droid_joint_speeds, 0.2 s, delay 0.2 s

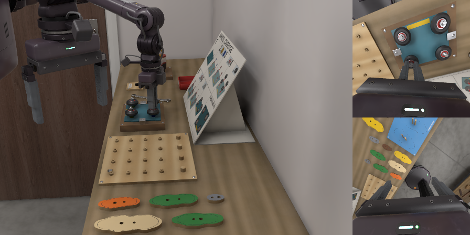R joints 157 54 -140 128 -77 33 -161, 373 -261 312, 0 0 -100, -74 -68 0, 110. L joints 81 69 -100 97 -72 -5 101, 442 376 66, 0 0 -100, 28 96 0, 13. Torso joints 829. Base. Camera 589 -913 571, -5 92 -39, 100 4 -2

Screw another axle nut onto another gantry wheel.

[0.00, 0.00, 0.00, 0.00, 0.00, 0.00, 0.00, 0.00, 0.05, -0.02, -0.06, 0.01, 0.00, -0.02, -1.99, 0.91, 0.001, 0.000, 0.000, 0.00]
